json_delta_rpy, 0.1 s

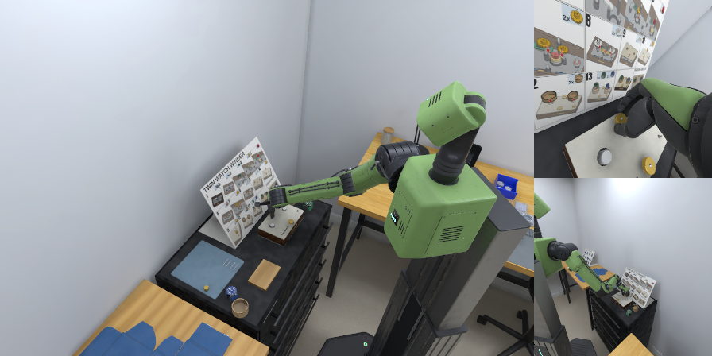R 358 -515 946, -1 -1 -100, -14 -99 1, 22, tips 15 29 125, 24 67 125, 7 65 125, -10 40 66. Base. Camera 614 612 2147, -15 -74 -66, -98 19 2

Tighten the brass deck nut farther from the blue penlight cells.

{"arm": {"grip": 0.17, "thumb": {"thumb_x": 0.0, "thumb_y": -1.1, "thumb_z": 0.1}, "index": {"index_x": 0.0, "index_y": -1.7, "index_z": 0.5}}}
